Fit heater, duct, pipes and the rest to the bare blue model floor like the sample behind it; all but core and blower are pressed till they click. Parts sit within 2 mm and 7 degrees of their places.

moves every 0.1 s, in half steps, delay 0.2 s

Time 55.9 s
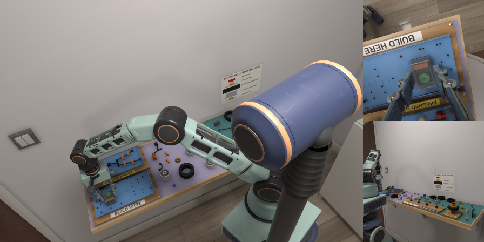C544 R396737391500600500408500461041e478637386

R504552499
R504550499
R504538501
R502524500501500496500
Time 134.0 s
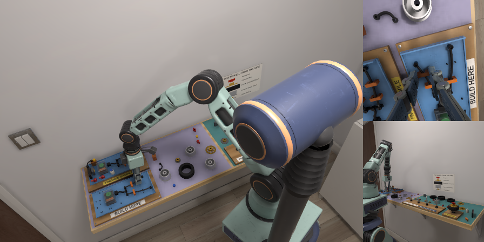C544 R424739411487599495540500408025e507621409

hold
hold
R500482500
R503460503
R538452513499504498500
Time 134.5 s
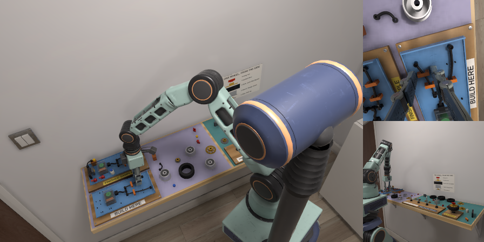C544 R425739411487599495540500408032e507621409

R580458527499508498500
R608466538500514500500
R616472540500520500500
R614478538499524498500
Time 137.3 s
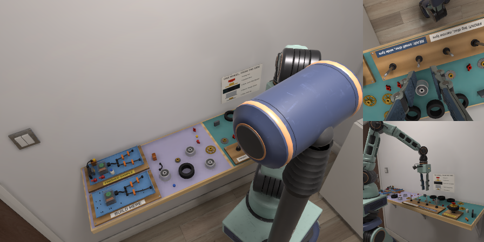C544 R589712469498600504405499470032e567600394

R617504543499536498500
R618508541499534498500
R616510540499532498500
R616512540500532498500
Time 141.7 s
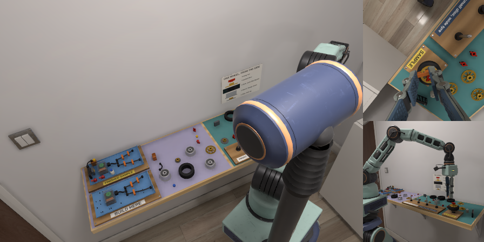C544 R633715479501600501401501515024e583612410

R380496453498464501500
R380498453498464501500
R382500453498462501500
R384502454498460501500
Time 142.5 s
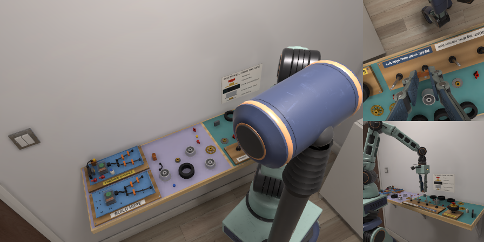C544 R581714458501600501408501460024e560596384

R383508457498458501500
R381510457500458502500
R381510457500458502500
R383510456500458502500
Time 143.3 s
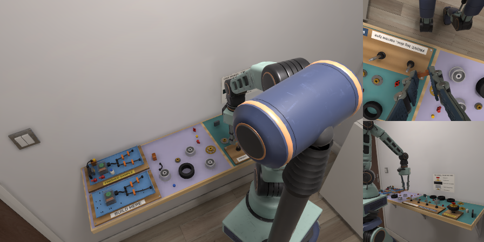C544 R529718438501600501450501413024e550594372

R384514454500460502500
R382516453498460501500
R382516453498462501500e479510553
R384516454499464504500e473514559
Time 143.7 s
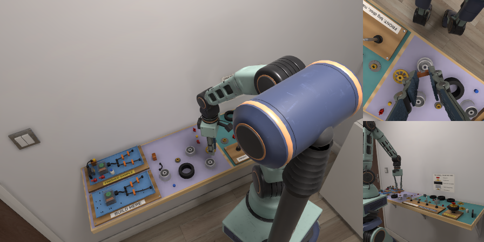C544 R503721427501600501479501402024e547595377

R383516456499466504500
R381516455500466502500
R381518455500468502500
R381518455500470502500
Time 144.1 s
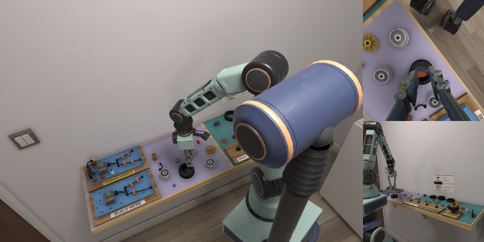C544 R478724417501600500506500400024e538599391

R381520455500472502500
R381522455500472502500
R390522459501478504500
R400522464501484504500
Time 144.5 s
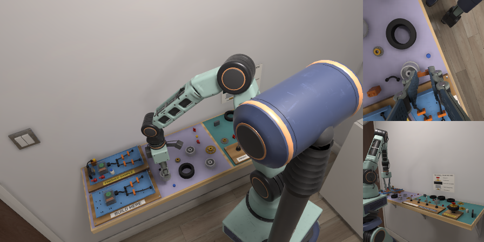C544 R452729406501600500529499404024e520609401

R423522471500490502500
R449522482
R477514492
R492506498
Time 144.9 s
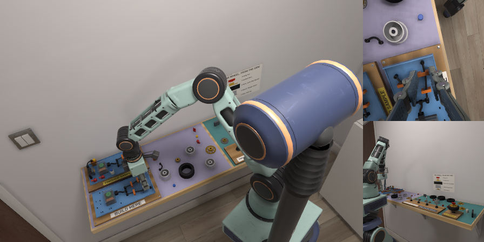C544 R432734398501600500539500408024e506618403

hold
hold
hold
R500504500
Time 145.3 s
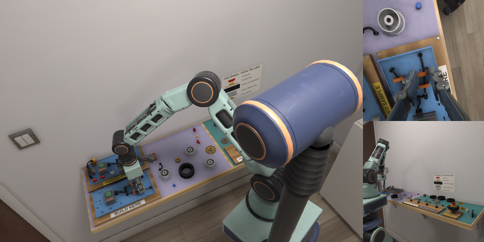C544 R431735398500600500539500408024e505618403

R500508500
R500510500
R500510500
R500508500
R500508500
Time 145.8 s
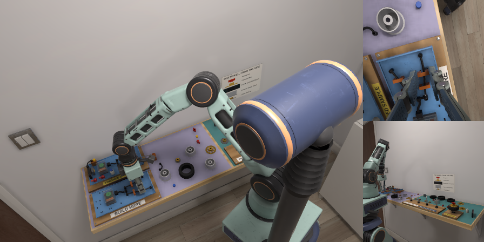C544 R431737398500600500539500408024e504619403

R502508500
R502508499
R504506499
R506506499
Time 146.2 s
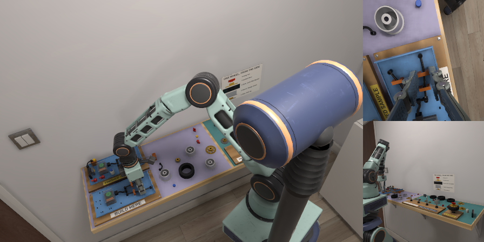C544 R431738398500600500539500408024e504619403

R503506503
R497504505
R496502501
R495502497
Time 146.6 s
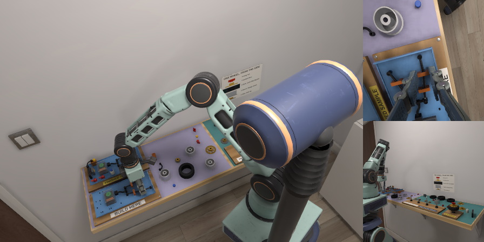C544 R431739398500600500539500408024e504620403

R499504498
R502508499
R502514500
R500520500
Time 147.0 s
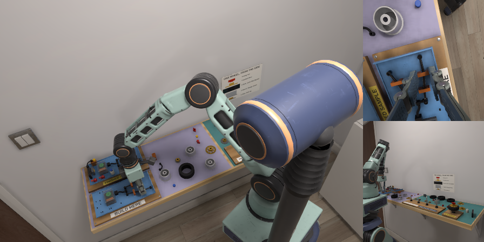C544 R431739398500600500539500408024e504620403

R500518500499502498500
hold
R500514500
R498510500500500500500
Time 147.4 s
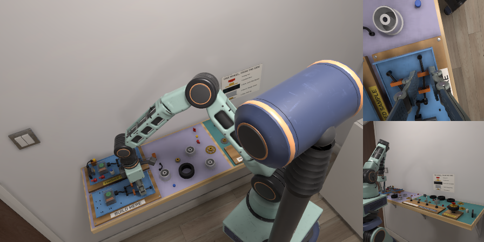C544 R431739398500600500539500408024e503620403

Re500506508
hold
hold
R498502500
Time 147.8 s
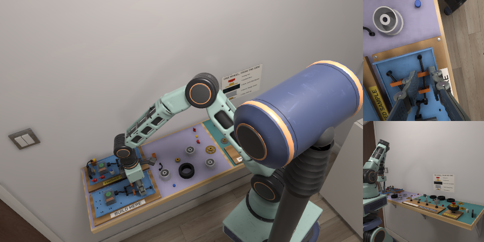C544 R431739398500600500539500408024e504620404

hold
hold
hold
R500500500
hold
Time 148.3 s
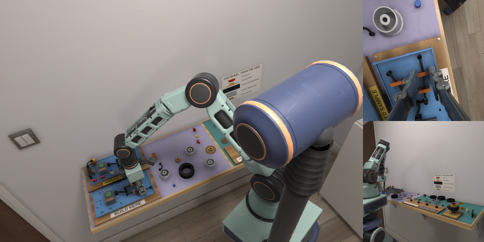C544 R431739398500600500539500408024e504620404

hold
hold
R500500500500500500510
R500500500500500500508
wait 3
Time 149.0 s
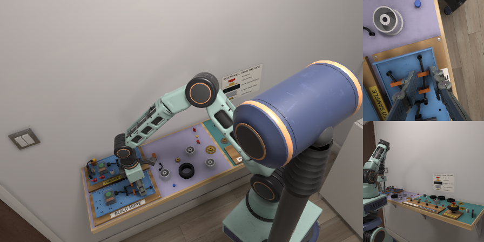C544 R431739398500600500539500408032e504620404

R500488500
R500468502
R522460520500504500500
R559464547500510500500
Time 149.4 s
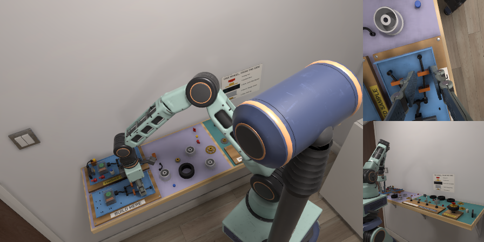C544 R431736398500600500539500408032e505619403

R587476568498516500500
R593484574498522500500
R595492576500528500500
R595494576500530500500
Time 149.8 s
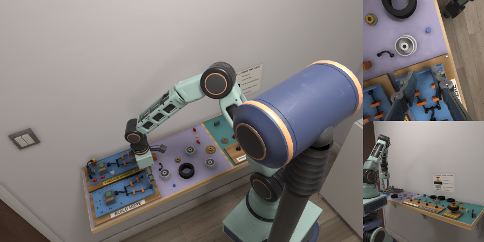C544 R447730411500600500528500404032e520611404

R595494576500532498500
R595496576500536498500
R597498575500538498500
R597498575500538498500e547490501
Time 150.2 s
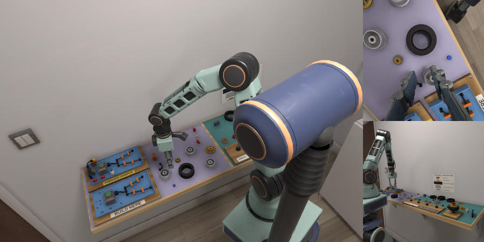C544 R467729428499600500504500400032e533605402

R595498576500538498500e544494504
R595500576500540498500
R593498576500540500500
R595500576500540500500
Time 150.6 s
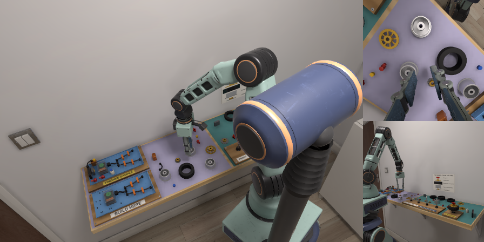C544 R489729444500600500475500403032e542603402

R595500576500540498500
R593502576500540498500
R595502576500538498500
R597502577500538498500
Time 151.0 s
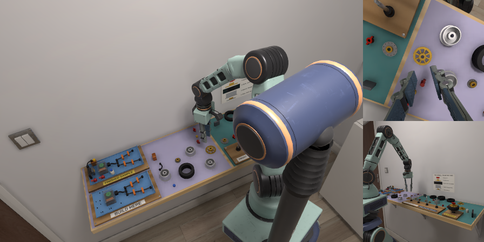C544 R509729461499600500447499415032e549604405

R595502576502536499500
R594504578502534499500
R594506578500532500500
R593506576500530500500
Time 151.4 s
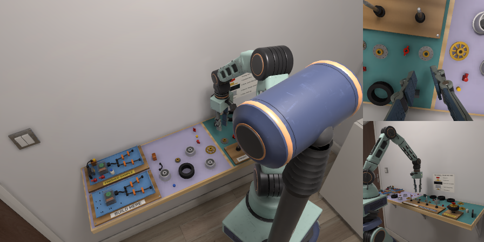C544 R530729478500600500426500433032e554607411

R593508574502528499500e536530539
R591510573502524499500
R577512564502518499500
R555514546
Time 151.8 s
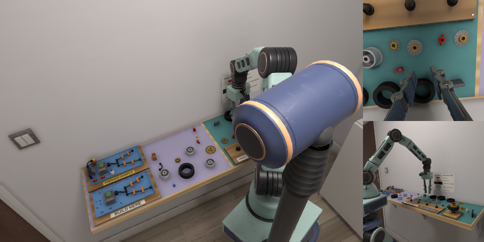C544 R551731494500600499413499450032e562614421

R531510524
R512504511
hold
R498500500500500500500
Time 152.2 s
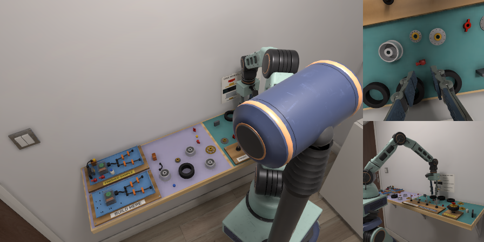C544 R559733501500600500412500453032e565619425

hold
R500500500500500500503
R503508497
R509520490
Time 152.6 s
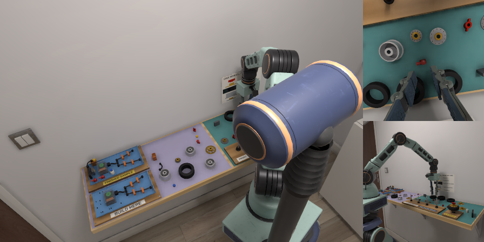C544 R559733501500600500412500453032e565619425

R511534488
R509544490
R503544495
R502534499
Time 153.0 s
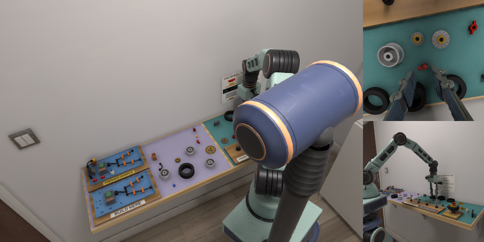C544 R561740499500600500412500453035e566620426

R500518500
R500508498
hold
hold
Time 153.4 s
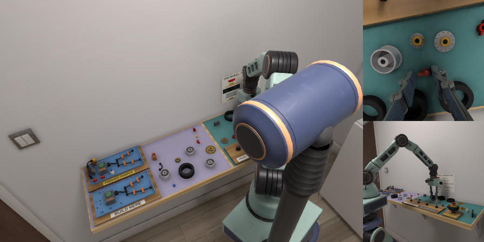C544 R561745499500600500412500453035e566622428

R500498502500500500476
hold
hold
hold
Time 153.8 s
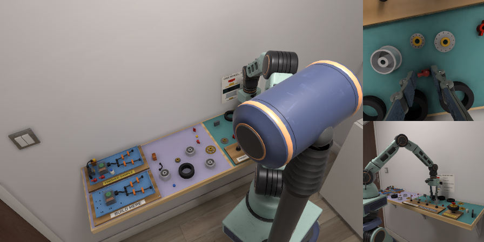C544 R561744499500600500412500453024e566622428

hold
hold
hold
R500484500
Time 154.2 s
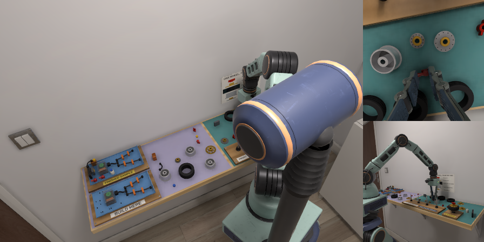C544 R561744499500600500412500453022e566622428

R500460500
R497428497
R493402494
R469414476500494500500
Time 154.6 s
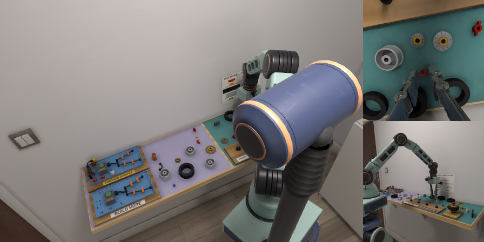C544 R561736499500600500412500453022e565618424

R432452449500484500500
R405480432498472500500
R400488429498462500500
R400492427498456501500e479474460
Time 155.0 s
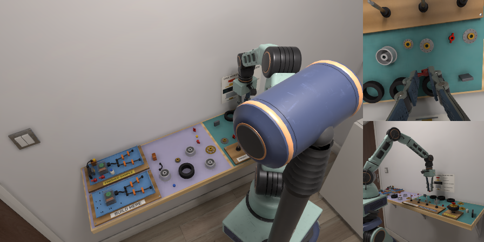C544 R548723489500600501418501443022e560609413

R402494427498452501500e482478463
R404496430500448500500e479482468
R402496429498444500500
R400496427498442501500
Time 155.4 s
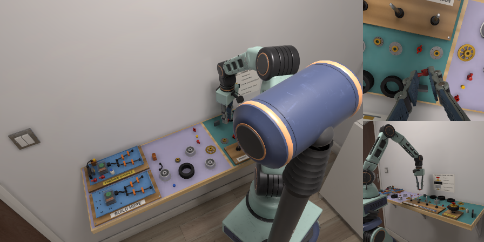C544 R526722473501600501443501418022e555604405

R402498429498442501500
R402498429500440502500
R402500429500436502500
R402500429498434501500
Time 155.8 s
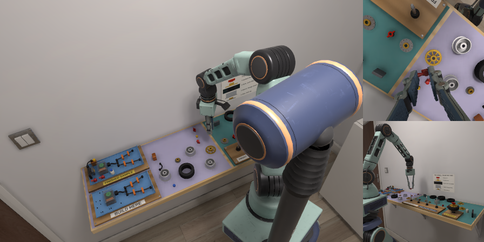C544 R504721457500600501484501401022e549601400

R402500429498434501500
R402500429500434502500
R400502429500434500500
R401502431500434500500e467518527
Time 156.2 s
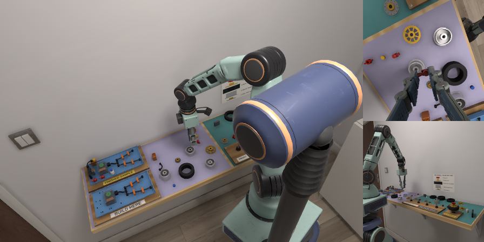C544 R483721441500600500534500406022e543602400

R401502431498434501500
R400502429498434501500
R400504429500436502500
R400504429500436502500
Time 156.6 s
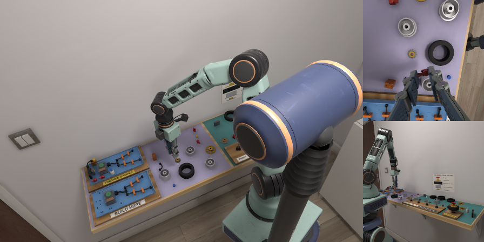C544 R461721426501600500576499434022e534607406

R402504429500438502500
R402506429500442502500
R400508429500442502500
R400508429500444502500
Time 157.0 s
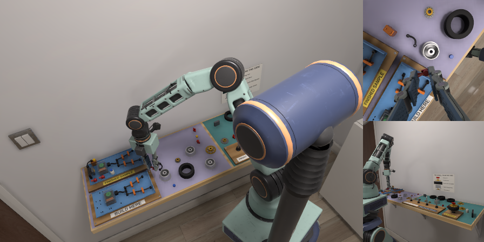C544 R439722410500600500597500476022e519615410

R400510429500448502500
R400512427500452502500
R398514426500454502500
R405518432500462502500e417568470
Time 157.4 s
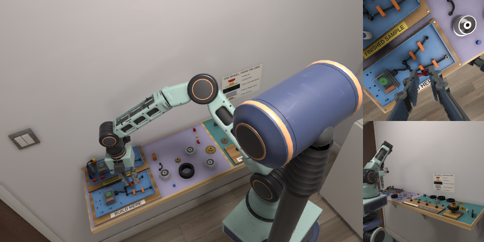C544 R418725394501600500599499516022e499627409

R414524438500470502500
R435528454500480502500
R461528472
R482520490
